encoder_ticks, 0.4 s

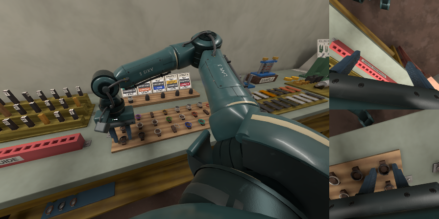R joints 123 42 -117 118 -70 76 -82, 388 -163 14, 0 0 -100, 51 86 0, 38. L joints 142 37 -117 91 130 -98 47, 427 196 207, 0 0 -100, 0 100 0, 110. Torso joints 333. Base. Head -48 35. Camera 89 -65 333, 55 -60 -57, -74 -67 0
3452,2531,711,3389,1250,2914,1112,38,3666,2471,722,3087,3524,933,2586,110,333,0,0,2048,1507,2447

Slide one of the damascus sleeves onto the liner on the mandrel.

3452,2532,711,3390,1249,2913,1112,25,3666,2471,722,3087,3524,933,2586,110,333,0,0,2048,1508,2446
